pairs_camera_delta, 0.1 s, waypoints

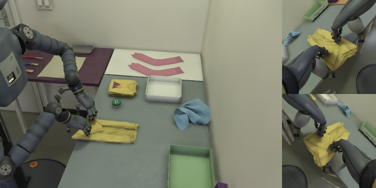R -321 190 1402, -13 71 69, 96 -8 27, 68, tips 15 5 124, 21 88 126, 4 88 125, -13 89 122, -28 91 109. L -308 124 1489, -16 84 52, -87 -37 32, 68, tips 15 -5 125, 21 -88 125, 4 -88 125, -12 -89 122, -27 -87 110. Base. Camera 1042, 1 -80 -60

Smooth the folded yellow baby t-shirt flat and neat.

R: position x=-1 y=+11 z=+8 rotation rx=-0.1 ry=-0.2 rz=+0.1 grip=+1 thumb thumb_x=+0 thumb_y=-1 thumb_z=+0 index index_x=+0 index_y=+1 index_z=+0 middle middle_x=+0 middle_y=+0 middle_z=+0 little little_x=+0 little_y=-1 little_z=+0 | L: position x=-1 y=+12 z=+9 grip=-1 thumb thumb_x=+0 thumb_y=-1 thumb_z=+0 index index_x=+0 index_y=+0 index_z=+0 middle middle_x=+0 middle_y=+0 middle_z=+0 ring ring_x=+0 ring_y=+1 ring_z=+0 little little_x=+0 little_y=-3 little_z=-1 | base forward=-1 left=+0 turn_left=+0.0
